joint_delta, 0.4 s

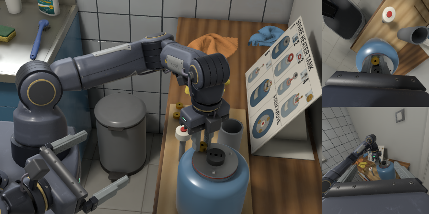R joints 5 -34 -12 143 67 56 81, 299 -138 1174, 63 77 -14, 74 -64 -21, 110. L joints 26 77 97 89 94 -114 -173, 490 110 984, 0 0 -100, 82 58 0, 23. Torso joints 504. Base. Camera 448 -663 1773, -6 75 -66, 100 10 2

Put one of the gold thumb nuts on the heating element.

R499501500500501499499500 L502501500501499500498513 B500500500
